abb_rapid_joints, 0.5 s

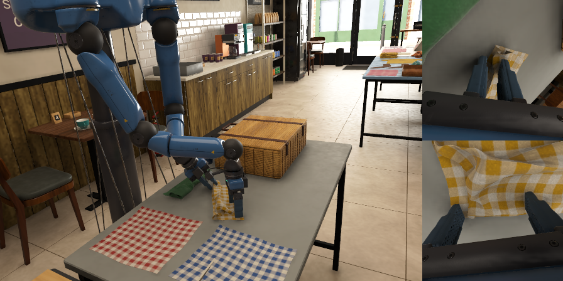R joints -19 19 68 -1 -86 -18, 523 -66 815, 1 -2 -100, -61 79 -2, 94. L joints -55 -7 92 -36 -88 6, 363 42 822, 47 35 -81, 62 52 59, 20. Torso joints 764. Base. Camera 993 -974 1451, -49 80 -34, 87 49 -7
T_ROB_R: MoveAbsJ [-19.3,18.7,67.5,-1.2,-85.8,-18.3], vmax, fine, tool0;
T_ROB_R: g_MoveTo 93.9;
T_ROB_L: MoveAbsJ [-54.7,-6.5,92.3,-36.0,-87.6,6.3], vmax, fine, tool0;
T_ROB_L: g_MoveTo 19.8;
Set_torso [763.7];
Set_base [0.0,0.0,0.0];

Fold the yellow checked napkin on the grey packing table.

T_ROB_R: MoveAbsJ [-19.3,18.4,70.0,-1.3,-87.9,-18.3], vmax, fine, tool0;
T_ROB_L: MoveAbsJ [-51.6,-7.7,98.2,-30.3,-89.3,0.0], vmax, fine, tool0;
T_ROB_L: g_MoveTo 14.8;
Set_base [0.1,0.0,0.0];
